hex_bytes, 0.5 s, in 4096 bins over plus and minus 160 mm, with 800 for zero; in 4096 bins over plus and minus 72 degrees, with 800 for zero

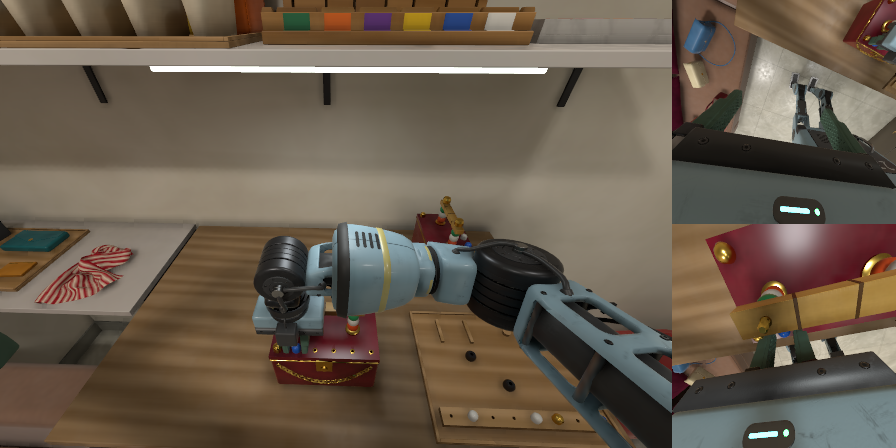R -76 487 262, 0 100 -1, 100 0 -2, 24. L -326 203 98, 0 100 0, 99 0 12, 110. Base. Head -7 37. Camera 1409, 0 60 80, 100 0 0

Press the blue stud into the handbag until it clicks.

7FD7FD758800800800C84800800800800800800000800800800800800
